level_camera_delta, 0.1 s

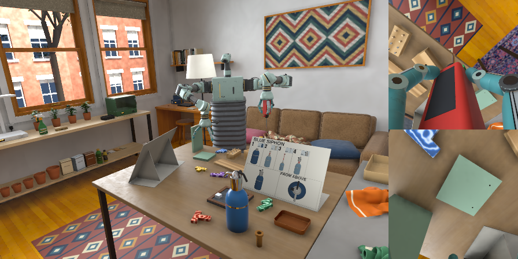R 54 559 1838, 0 100 0, -56 1 -83, 142, tips 0 -96 138, 83 48 138, -83 48 138. L 495 377 1777, -1 100 -1, 88 1 47, 40, tips 0 27 145, 26 -14 145, -24 -13 145. Base. Camera 705, -2 26 97, 100 7 0

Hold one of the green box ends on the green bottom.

R495534487500500500500t500500500i500500500m500500500 L547463537501500500486t500460474i452526458m547526457 B500500500
